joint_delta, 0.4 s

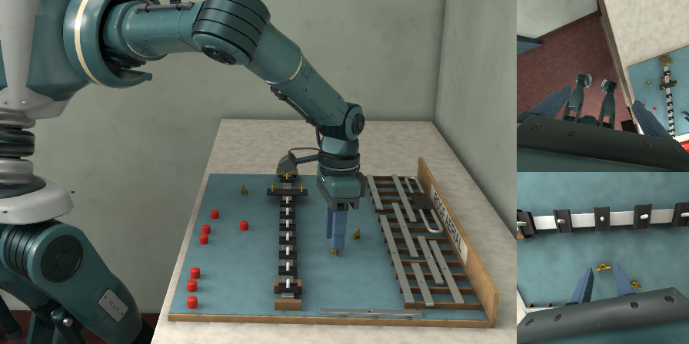R joints 61 114 -97 110 -90 54 -138, 194 -559 46, -1 0 -100, 73 68 0, 35. L joints 110 14 -81 101 -68 99 -90, 352 -10 337, 0 0 -100, 0 -100 0, 110. Torso joints 385. Base. Camera -775 -1076 564, 77 54 -34, 57 -82 0

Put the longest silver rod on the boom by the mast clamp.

R493483483489493476507500
